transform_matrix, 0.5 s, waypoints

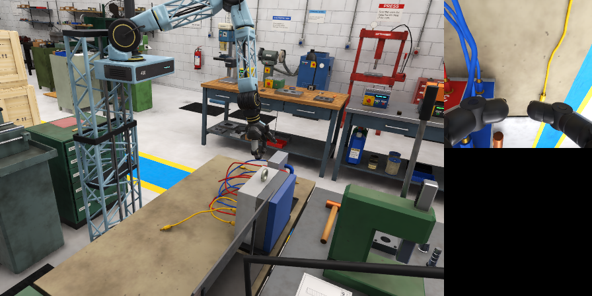R 701 122 163, 30 10 -95, 9 99 13, 20, tips 0 -23 158, 30 125 156, 0 20 160, -30 122 159. Base. Camera 925 -1160 746, -29 87 -40, 94 34 5
matrix: -0.950 0.089 0.300 0.701 0.123 0.988 0.095 0.122 -0.288 0.127 -0.949 0.163; gripper: 0.020; thumb: 0.000 -0.023 0.158; index: 0.030 0.125 0.156; middle: 0.000 0.020 0.160; ring: -0.030 0.122 0.159
base: 0.000 0.000 0.000

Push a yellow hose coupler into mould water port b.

matrix: -0.942 0.082 0.324 0.782 0.105 0.993 0.053 0.201 -0.318 0.084 -0.944 0.136; thumb: 0.000 -0.022 0.158; index: 0.030 0.125 0.157; ring: -0.030 0.125 0.156
